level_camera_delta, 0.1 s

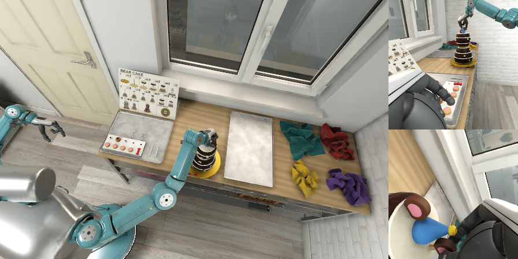R 172 955 455, 46 86 -22, 41 1 91, 1, tips 15 35 124, 16 57 125, 7 44 67. L -696 1043 508, 34 75 -57, -92 14 -36, 44, tips 15 -6 124, 15 -87 126, 6 -44 75. Base. Camera 1263, 6 87 49, 100 -7 0

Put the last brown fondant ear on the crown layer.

R500505500500500500499t501504499i500495499m500500501 L500500500500500500501t499501501i500500499m500500500 B500500500
